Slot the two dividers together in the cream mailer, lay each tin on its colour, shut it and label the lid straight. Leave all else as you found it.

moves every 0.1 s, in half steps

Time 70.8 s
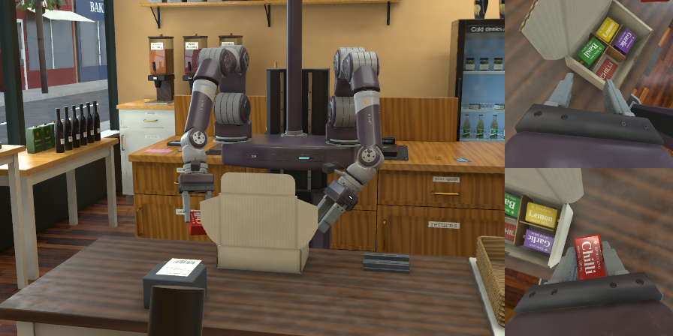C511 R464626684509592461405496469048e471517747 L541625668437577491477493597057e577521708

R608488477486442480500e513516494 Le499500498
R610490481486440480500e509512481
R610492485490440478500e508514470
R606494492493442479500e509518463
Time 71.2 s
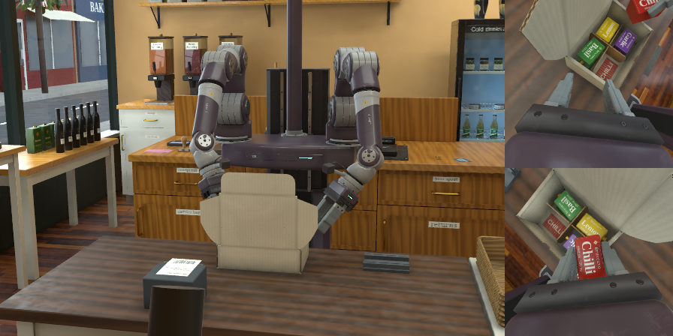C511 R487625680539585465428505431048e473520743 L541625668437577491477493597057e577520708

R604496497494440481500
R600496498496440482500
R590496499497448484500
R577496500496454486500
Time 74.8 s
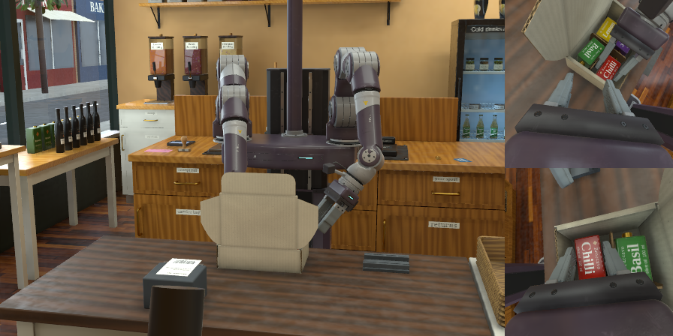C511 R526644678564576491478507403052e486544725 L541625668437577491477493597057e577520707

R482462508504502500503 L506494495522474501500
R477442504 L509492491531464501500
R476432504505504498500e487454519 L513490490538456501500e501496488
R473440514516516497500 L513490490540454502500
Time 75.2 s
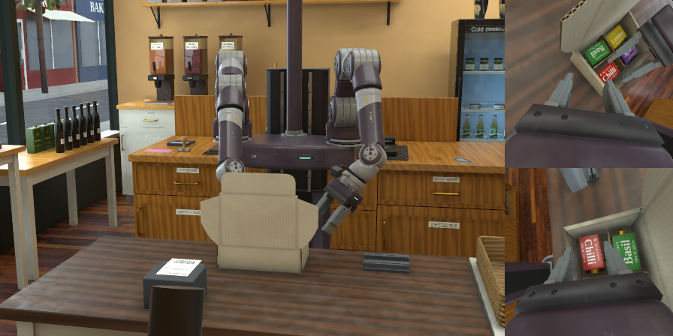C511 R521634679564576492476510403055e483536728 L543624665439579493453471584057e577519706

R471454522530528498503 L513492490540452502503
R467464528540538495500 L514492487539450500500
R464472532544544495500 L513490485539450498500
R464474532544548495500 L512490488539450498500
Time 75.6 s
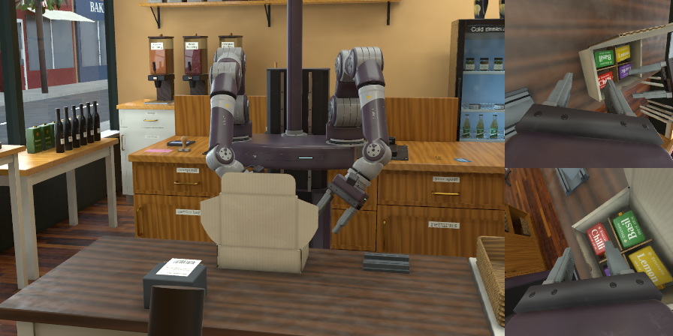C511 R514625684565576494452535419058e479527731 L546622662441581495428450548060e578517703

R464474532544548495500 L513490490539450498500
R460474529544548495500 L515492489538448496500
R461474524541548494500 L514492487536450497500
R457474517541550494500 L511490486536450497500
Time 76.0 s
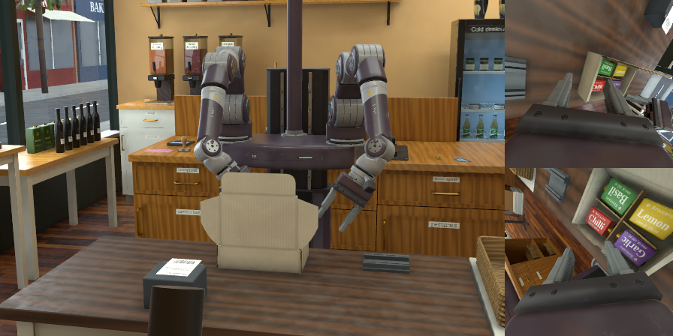C511 R506620690566575494430558457058e474520734 L550621659445583498417445501060e579515700

R455474512541550494503 L511490486535448495503
R454474505540550495500 L510492484532446494500
R452474500539552493500 L509492485532446494500
R450474492539552493500 L508490483532446494500
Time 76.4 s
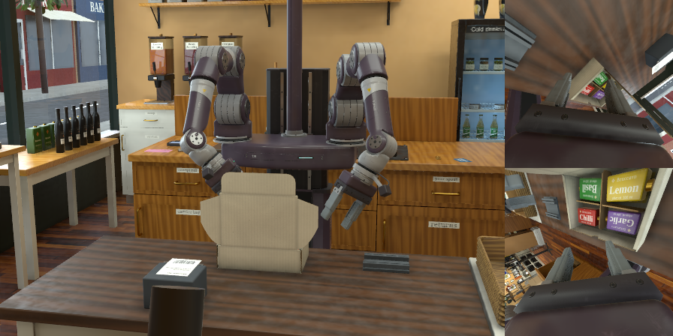C511 R495615691566574491426567506061e468515736 L552619655450586499424455454063e579514699

R450476486537552494500 L506492484532446494500
R449478484536552492500 L503492483532446492500
R448478482534552493500 L502492479529446491500
R447476480536552492500 L498494481527444492500
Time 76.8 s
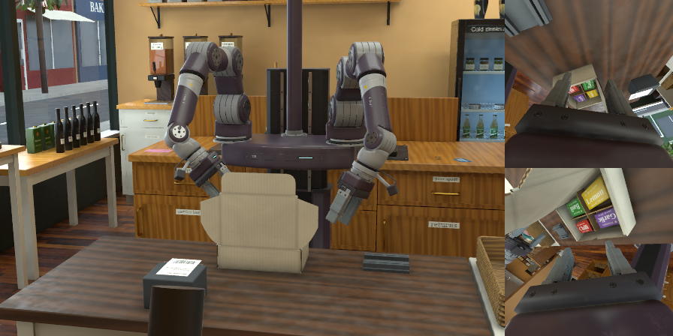C511 R484610687566574485442563551061e462512736 L553618651455589501448475418063e577514697

R447476480535552491500 L494494483527444492500
R446478478533552491500 L493496484525450493500
R445480476535552491500 L495496485521456493500
R446484474534552489500 L496496491515464493500
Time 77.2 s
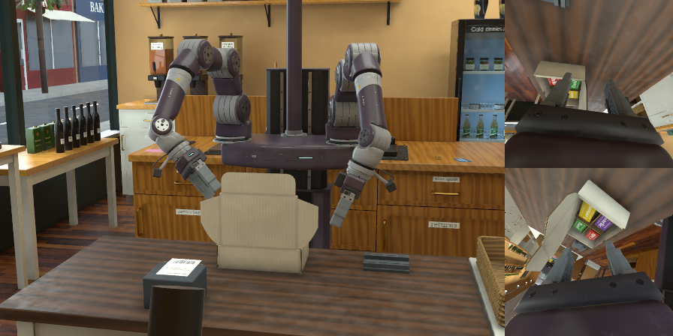C511 R472605682564574479474547585061e457511736 L552617647461592502483495402063e575515695

R446488472534552489500 L497496493509474496500
R448500468536552488500 L499498498505486498500
R451512465536550488500
R460522465534546487500
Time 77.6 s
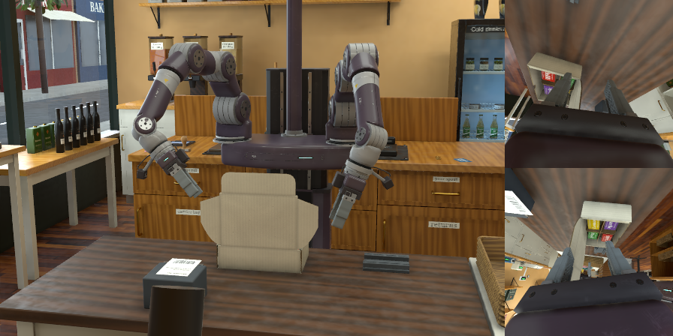C511 R460605674562575475513521597061e451514732 L551617646463593502495500400063e574515695

R470528468532540488500
R480526476526532490500
R488520483517522494500 L501498502
R494510492507512497500
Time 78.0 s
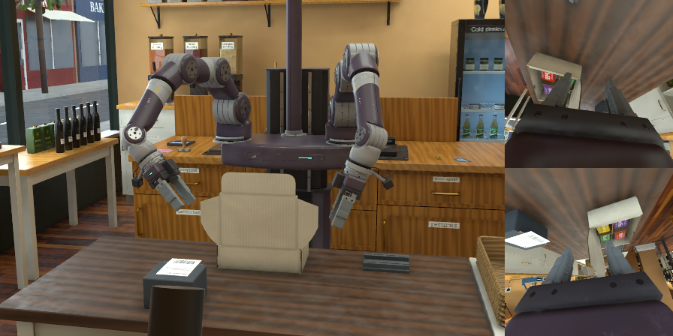C511 R454611668562575475538499593061e447522728 L551617646463593502495500400063e574515695

R499502498502504499500
hold
hold
hold
hold
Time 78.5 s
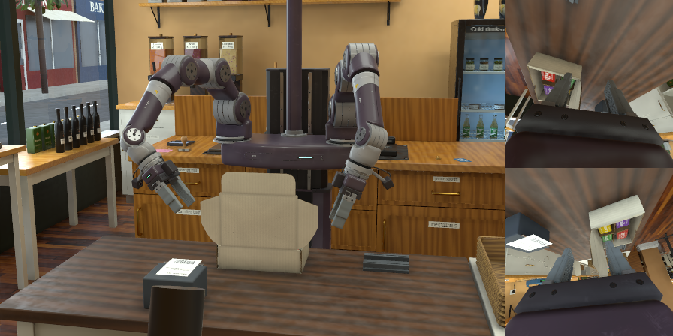C511 R454611668562575475539498592061e447522727 L551617646463593502495500400063e574515695

R520500495498498501500 L477492513501500502500
R536504488 L455486522501498502492
R543510487497498499500 L444488526
R546518490497498499488 L442494522499500503480
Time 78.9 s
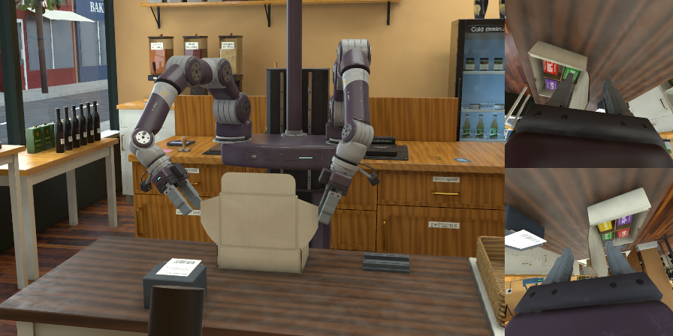C511 R462613665562574475538500593059e450523725 L542615650463593502496500400041e569512697

R543520494 L453498517
R539518498500500500488 L467496515
R532514499 L481498511
R525512502 L494498505500500500500
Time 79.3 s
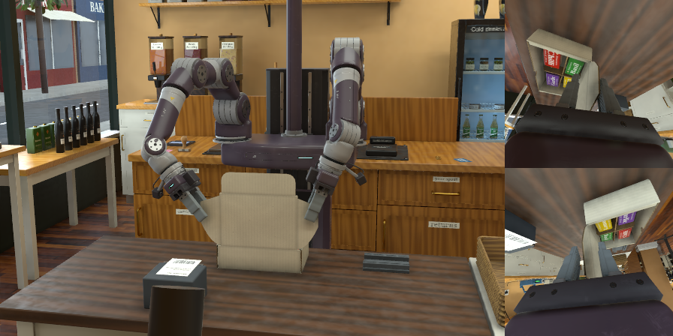C511 R470618664562574475537500593036e454524723 L535615652462593501496500400036e565511699

hold
R503500503
hold
R501498502498500501464 L501498502500500500464
hold
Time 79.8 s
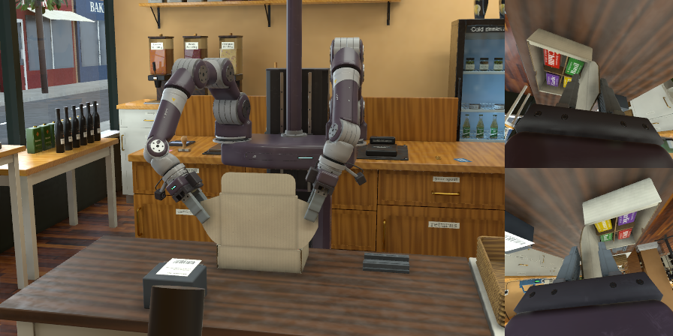C511 R471618664562574475538500593035e455524723 L535615652462593502496500400036e565511699

R501498502500500500500
hold
hold
hold
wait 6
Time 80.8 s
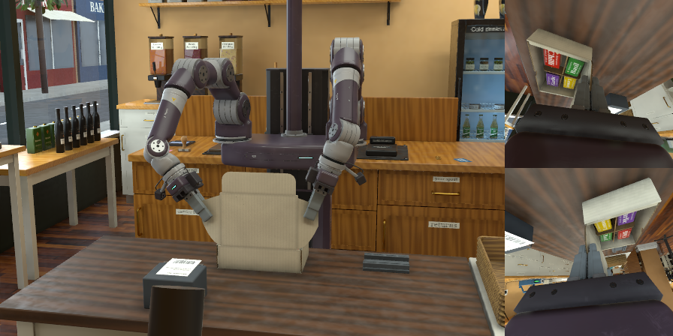C511 R471618664562574475537500593006e455525723 L535615652462593501496500400007e565511699

R502498504500512500500 L502500505500488500500
R503498507498526501500 L501500508500476500500
R506498513496536500500 L500500515498466501500
R509498516494540501500 L500500520495458502500
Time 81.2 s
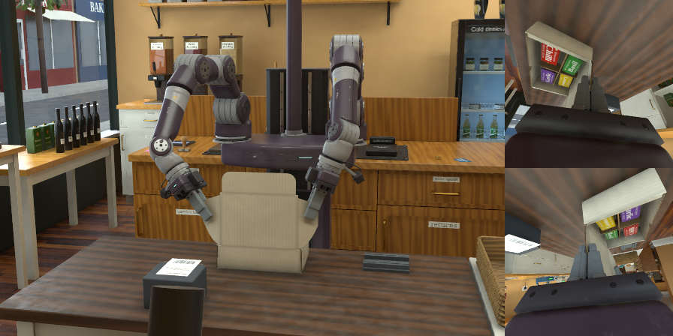C511 R471618665557573463553501585006e456521726 L535615653462592494512499401007e565508701

R513500518492548501500 L497500523494452505500
R516500521489554500500 L495500524492446506500
R519502522488558499500e552498558 L493500527490442507500e481480526
R522502521488558497500e560510561 L492502530491442509500e488486508
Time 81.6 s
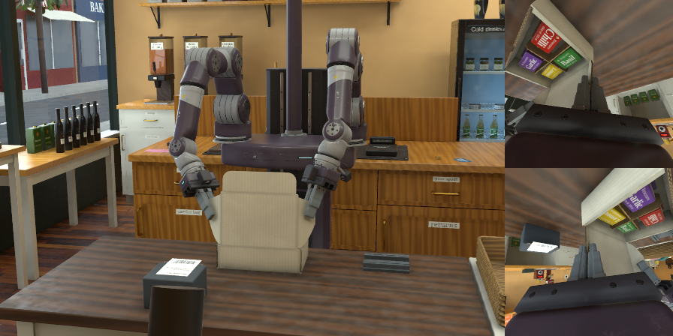C511 R474619669536569438583507556006e464517737 L534615658465589472551494414007e563504708

R524506520487552495500 L492506530491444509500
R523506516486546493500 L490506526489446509500
R522506514486544493500 L490504526490452511500
R521506512488536492500e537510490 L488504521492462510500
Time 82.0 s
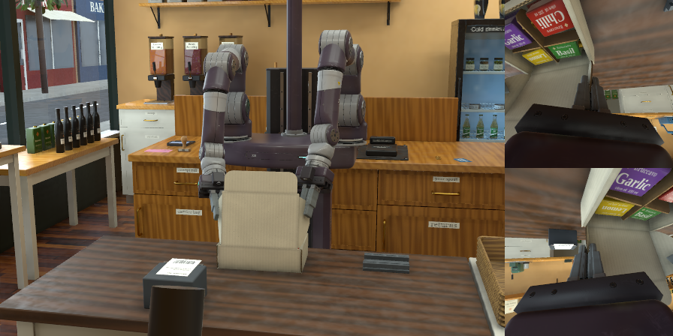C511 R477620672509560421598508518006e477521747 L533617663474584452582493443007e559506720

R518506510489530494500e530504469 L485504516492470510500
R516506506489530494500e536512473 L483506512492470512500
R520508504485532491500e546520470 L484508514491468513500
R522510505481534491500e556532468 L483510516487464515500
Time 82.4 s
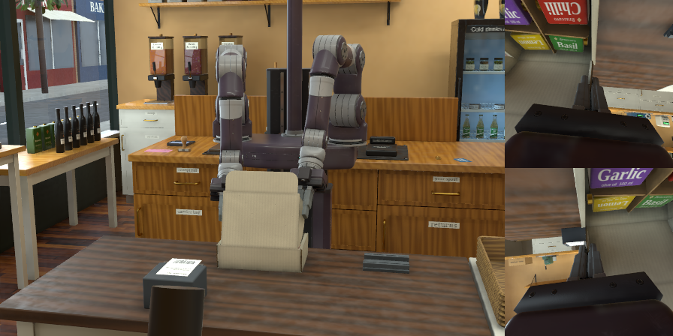C511 R480621675490552415599504491007e485524741 L532618666481578440594497467007e555509725

R520512506479532492500 L486512517485468516500
R518512505479524492500 L488512517484476514500
R513510505479512496500 L491512513484488509500
R509510505480502500500 L494512511485498505500
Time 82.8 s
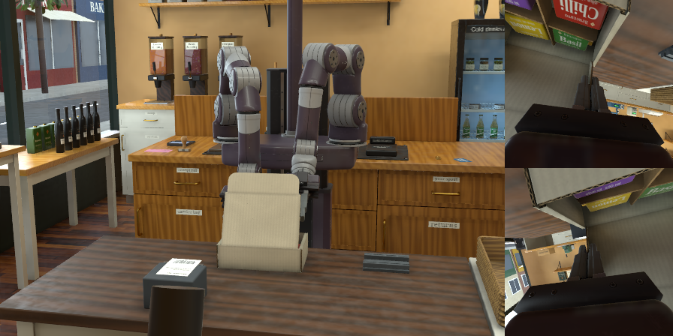C511 R482624677474538411595497470007e495533738 L531621669488567427599504487007e549515727

R508510503481496502500 L495512509484502503500
R508510503484494503500e514542467 L495512509484504503500
R508510503484496503500 L494510507486504502500
R508508503484496503500 L496510506487504501500
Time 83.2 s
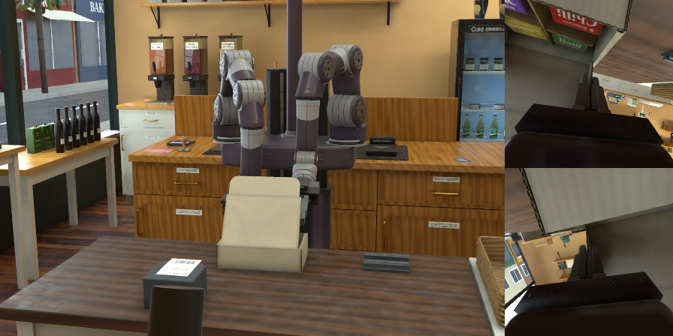C511 R482626678473525407596496471007e498543734 L531623671486556419599505486007e546522727

R507508501488494503500 L495508504487506501500
R507506501490494502500 L495508504489504500500
R507506501490494502500 L495506504492504501500
R507504501493494503500e504522485 L495504504494504501500e498508496
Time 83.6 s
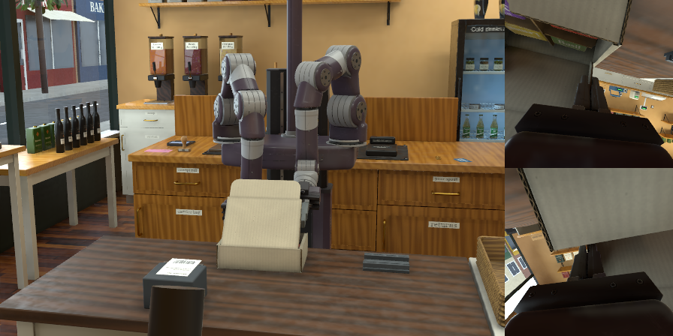C511 R482628679474515405596497473007e498550733 L532625672484548414599504484007e544528727

R509502500496496502500 L495502502
R508500499
L494500501500504500500
hold
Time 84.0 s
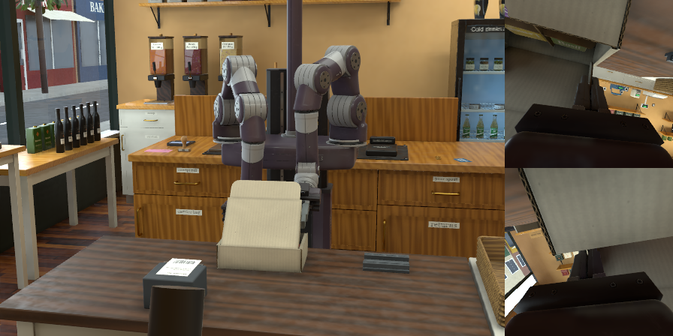C511 R482628679474514404596497473007e499551731 L532625672484547413599504483007e544530727

hold
L494498501502502499515
hold
hold
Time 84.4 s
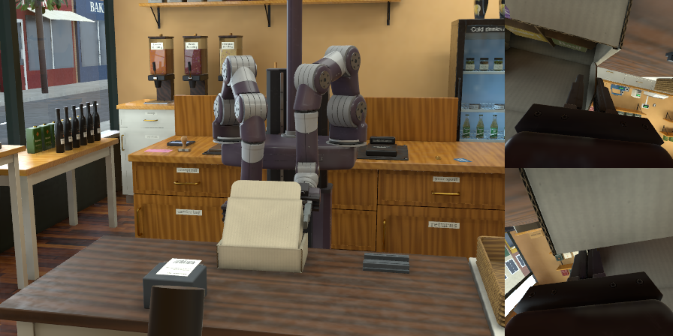C511 R482628679474514404596497473007e499551731 L531625672484547413599503483022e544529727

hold
hold
L502500514504512498500
L506502532510526498500e523482487
